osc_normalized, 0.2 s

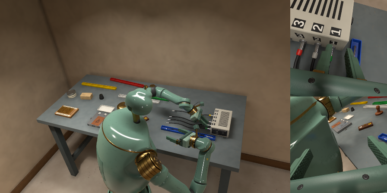R 341 -48 201, -50 85 -13, 85 46 -25, 110. L 629 62 81, 55 -48 -68, -65 -76 0, 27. Base. Camera -53 -958 1196, 21 79 -58, 94 -32 -10

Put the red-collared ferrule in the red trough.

[0.000, 0.000, 0.000, 0.000, 0.000, 0.000, -1.00, 0.149, 0.210, -0.020, 0.000, 0.000, 0.000, 0.52, 0.000, 0.000, 0.000]
